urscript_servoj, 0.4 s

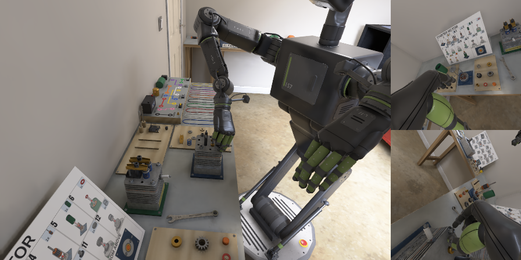R joints 115 27 -134 122 44 -20 43, 405 -21 132, 26 -3 -96, 17 98 2, 8, tips 15 31 124, 16 64 126, 6 43 73, -10 41 65, -21 40 59. L joints 54 71 -15 123 76 -102 37, 405 345 339, 0 0 -100, -100 0 0, 96, tips 15 12 123, 21 -106 124, 4 -106 125, -13 -107 122, -28 -104 102. Torso joints 445. Base. Camera 780 530 652, -36 -74 -56, -90 43 2
servoj([2.0045, 0.4703, -2.3432, 2.1326, 0.7681, -0.3570, 0.7457]) # right
rq_move(235) # right
set_thumb([0.015, 0.031, 0.124]) # right
set_index([0.016, 0.064, 0.126]) # right
set_middle([0.006, 0.043, 0.073]) # right
set_ring([-0.010, 0.041, 0.065]) # right
set_little([-0.021, 0.040, 0.059]) # right
servoj([0.9419, 1.2338, -0.2686, 2.1511, 1.3223, -1.7805, 0.6503]) # left
rq_move(0) # left
set_thumb([0.015, 0.012, 0.123]) # left
set_index([0.021, -0.106, 0.124]) # left
set_middle([0.004, -0.106, 0.125]) # left
set_ring([-0.013, -0.107, 0.122]) # left
set_little([-0.028, -0.104, 0.102]) # left
set_torso([0.445])
set_base([0.000, 0.000, 0.0000])

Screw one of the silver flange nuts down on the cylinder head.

servoj([2.0062, 0.4702, -2.3456, 2.1296, 0.7719, -0.3507, 0.7424]) # right
rq_move(244) # right
set_thumb([0.015, 0.035, 0.124]) # right
set_index([0.015, 0.059, 0.125]) # right
set_middle([0.006, 0.043, 0.074]) # right
set_ring([-0.010, 0.040, 0.066]) # right
servoj([0.9445, 1.2323, -0.2699, 2.1516, 1.3218, -1.7828, 0.6514]) # left
